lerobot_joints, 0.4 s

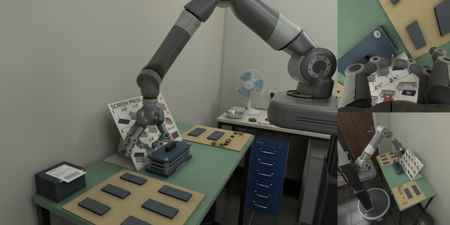R joints -21 46 1 100 -11 39 -40, 579 206 106, 0 0 -100, 62 79 0, 10, tips 0 -19 158, 30 100 174, 0 15 159, -30 100 174. Torso joints 877. Base. Camera 89 968 481, 46 -85 -24, -88 -48 2
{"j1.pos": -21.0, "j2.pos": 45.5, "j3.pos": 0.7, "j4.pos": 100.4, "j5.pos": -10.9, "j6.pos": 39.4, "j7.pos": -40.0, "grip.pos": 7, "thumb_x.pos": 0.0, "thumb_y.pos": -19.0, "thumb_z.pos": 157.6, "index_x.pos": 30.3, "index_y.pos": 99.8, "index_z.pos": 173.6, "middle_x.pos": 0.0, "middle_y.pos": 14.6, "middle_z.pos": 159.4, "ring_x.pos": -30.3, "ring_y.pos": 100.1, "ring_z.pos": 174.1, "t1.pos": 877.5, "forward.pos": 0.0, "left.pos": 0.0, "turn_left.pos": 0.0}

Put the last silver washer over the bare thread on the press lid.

{"j1.pos": -20.9, "j2.pos": 46.9, "j3.pos": 0.8, "j4.pos": 100.1, "j5.pos": -10.6, "j6.pos": 38.0, "j7.pos": -39.6, "grip.pos": 0, "thumb_x.pos": 0.0, "thumb_y.pos": -16.0, "thumb_z.pos": 156.2, "index_x.pos": 30.3, "index_y.pos": 99.8, "index_z.pos": 173.6, "middle_x.pos": 0.0, "middle_y.pos": 10.4, "middle_z.pos": 157.4, "ring_x.pos": -30.3, "ring_y.pos": 100.0, "ring_z.pos": 174.1, "t1.pos": 877.5, "forward.pos": 0.0, "left.pos": 0.0, "turn_left.pos": 0.0}
